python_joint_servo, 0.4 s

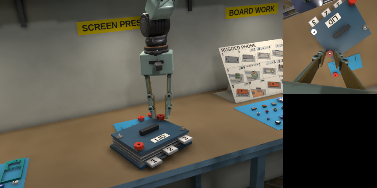R joints 84 35 105 0 40 -147, 102 -742 894, 0 0 -100, 89 -46 0, 37. Torso joints 27. Base. Camera 442 106 1277, -29 -91 -31, -94 33 -9
arm.servo_j([1.474, 0.607, 1.836, 0.001, 0.695, -2.573])
arm.gripper.move(0.037)
torso.move(0.027)
base.move(0.000, 0.000, 0.000)

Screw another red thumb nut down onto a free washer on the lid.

arm.servo_j([1.473, 0.608, 1.834, -0.002, 0.701, -2.557])
arm.gripper.move(0.024)
